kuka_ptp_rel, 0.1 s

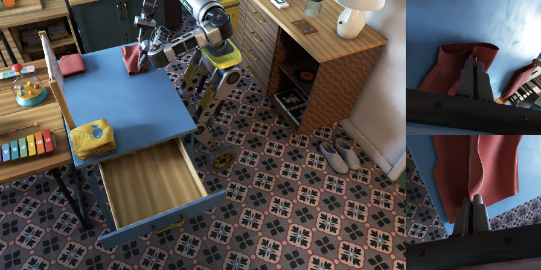R joints 68 100 -109 142 -141 43 -27, 279 -309 831, 41 14 -90, 91 -7 40, 3. L joints 72 -3 -109 108 31 -91 27, 350 -96 830, 61 -10 -78, 79 0 62, 3. Torso joints 398. Base. Camera 680 1362 1949, -28 -59 -76, -90 43 0

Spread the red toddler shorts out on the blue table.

R: PTP_REL {A1 -0.02, A2 -0.12, A3 -0.37, A4 -0.03, A5 -1.19, A6 -0.20, A7 0.72}
R: GRIP(0.0)
L: PTP_REL {A1 -0.12, A2 -0.19, A3 -0.30, A4 -0.13, A5 -0.58, A6 -0.27, A7 0.39}
L: GRIP(1.0)
